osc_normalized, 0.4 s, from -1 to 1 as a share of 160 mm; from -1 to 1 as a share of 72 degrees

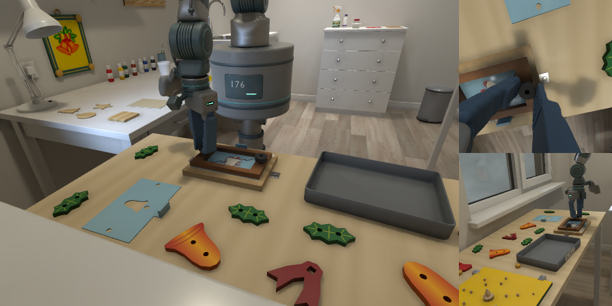R 559 -26 47, -1 0 -100, -63 -78 1, 29. Base. Camera 1124 211 340, -85 -24 -47, -26 97 -3

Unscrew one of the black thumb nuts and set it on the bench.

[-0.003, -0.001, 0.000, 0.001, 0.002, -0.004, 0.09, 0.000, 0.000, 0.000]
